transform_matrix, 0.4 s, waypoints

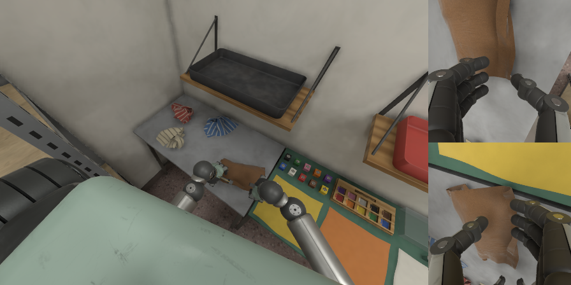R 437 -66 64, 39 8 -92, -92 1 -39, 31, tips 0 -25 145, 23 23 147, 0 23 146, -23 23 146. L 426 128 64, 41 -13 -90, -89 15 -43, 30, tips 0 25 145, 23 -23 147, 0 -23 146, -23 -23 147. Base. Head 23 54. Camera 119 28 799, 54 23 -81, 39 -92 0
right matrix: 0.022 -0.921 0.388 0.437 -0.997 0.008 0.076 -0.066 -0.073 -0.389 -0.918 0.064; gripper: 0.031; thumb: 0.000 -0.025 0.145; index: 0.023 0.023 0.147; middle: 0.000 0.023 0.146; ring: -0.023 0.023 0.146
left matrix: -0.189 -0.893 0.408 0.426 -0.980 0.146 -0.133 0.128 0.059 -0.425 -0.903 0.064; gripper: 0.030; thumb: 0.000 0.025 0.145; index: 0.023 -0.023 0.147; middle: 0.000 -0.023 0.146; ring: -0.023 -0.023 0.147
base: 0.000 0.000 0.000
head: 0.397 0.950

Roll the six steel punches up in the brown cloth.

right matrix: 0.025 -0.922 0.386 0.438 -0.997 0.007 0.080 -0.066 -0.076 -0.387 -0.919 0.064; thumb: 0.000 -0.025 0.144; middle: 0.000 0.024 0.146
left matrix: -0.188 -0.893 0.409 0.425 -0.980 0.145 -0.133 0.128 0.059 -0.426 -0.903 0.064; gripper: 0.031; ring: -0.023 -0.022 0.146
head: 0.395 0.948
